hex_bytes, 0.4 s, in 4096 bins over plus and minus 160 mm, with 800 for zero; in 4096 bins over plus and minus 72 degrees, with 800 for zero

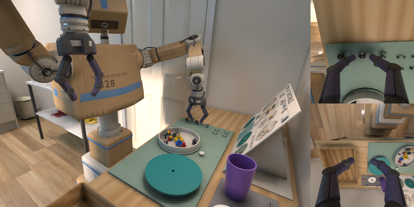R -188 115 423, 0 100 0, 61 0 79, 40, tips 0 -29 146, 0 28 146. L 229 369 826, 10 98 15, 82 0 -57, 33, tips 0 25 146, 0 -24 147. Base. Camera 410, 0 32 95, 100 -1 0

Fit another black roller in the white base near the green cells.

800800800800800800AE88008008008008008007E2806877800800800D628007B27FF800857800800800800
